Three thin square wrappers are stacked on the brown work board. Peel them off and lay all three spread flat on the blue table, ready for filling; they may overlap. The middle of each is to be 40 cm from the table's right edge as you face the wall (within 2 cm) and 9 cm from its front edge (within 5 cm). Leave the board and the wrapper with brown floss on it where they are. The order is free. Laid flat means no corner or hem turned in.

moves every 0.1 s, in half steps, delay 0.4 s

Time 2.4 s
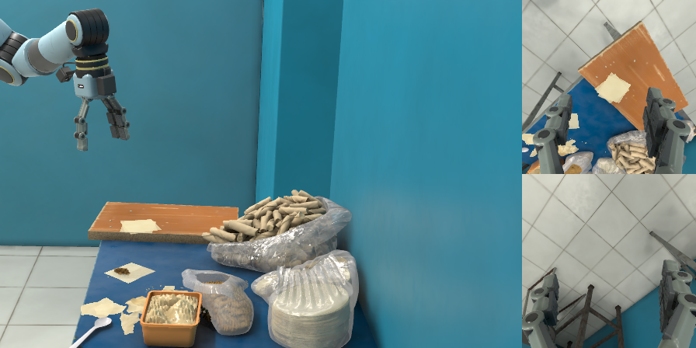C517 R351618511500600500565500576104e291567563 L426614672516599502563488577066e365584726

L540550480521498473500
L535548482526500478500
L531544486531502483500
L527542490533504487500
L523538494533506490500
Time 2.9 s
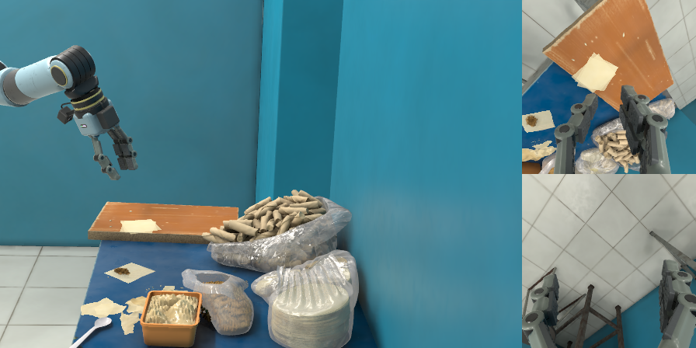C517 R351618511500600500565500576104e291567563 L437627666541590516554462575028e354594708

L517534500531508495500
L511526503527508496500
L508520503523506497500
L504514501516504499500
L503508503510504499500
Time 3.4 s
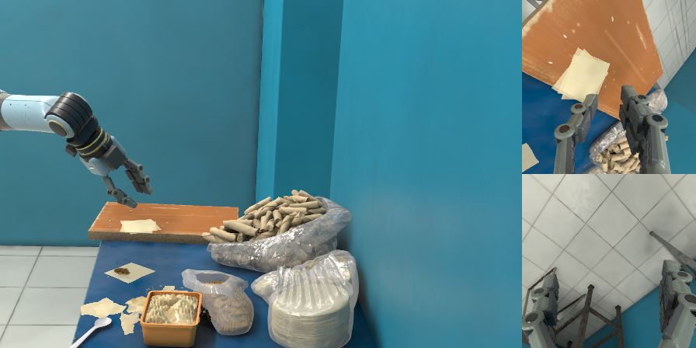C517 R351618511500600500565500576104e291567563 L444638664551577539552437558028e351596691

hold
hold
hold
L500500500
L500504500
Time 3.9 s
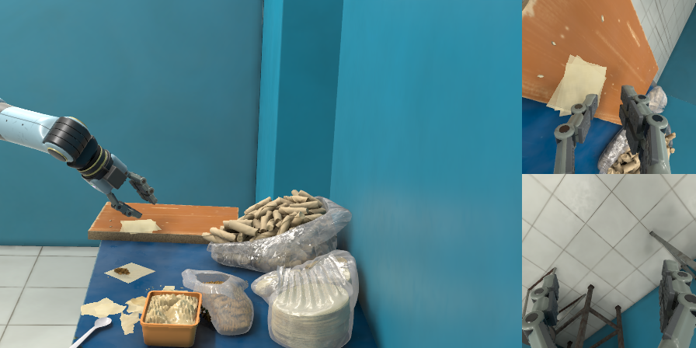C517 R351618511500600500565500576104e291567563 L446642665553571546553429547028e351595687

L500508500
L500510500
L500508500
L499508499
L499510499
L500510500
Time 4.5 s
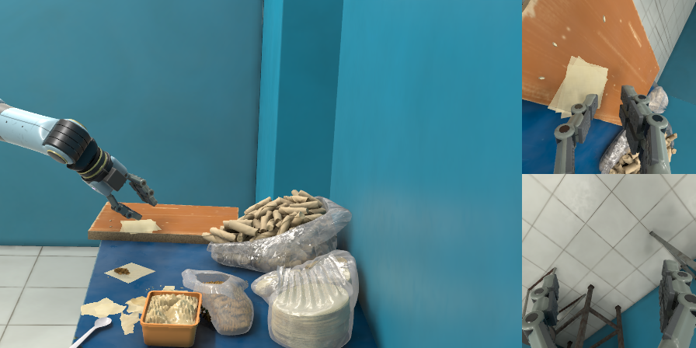C517 R351618511500600500565499576104e291567563 L446643665553571546553429547028e351595687

L500510500
L500510500
L500508500
L499508501
L499498501
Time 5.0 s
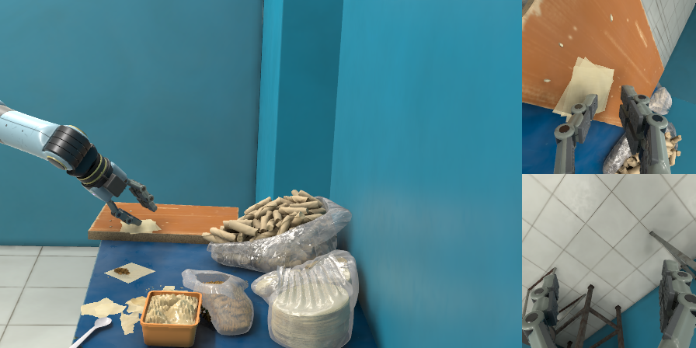C517 R351618511500600500565499576104e291567563 L446646664553571546553429547028e351595686

hold
hold
hold
hold
hold
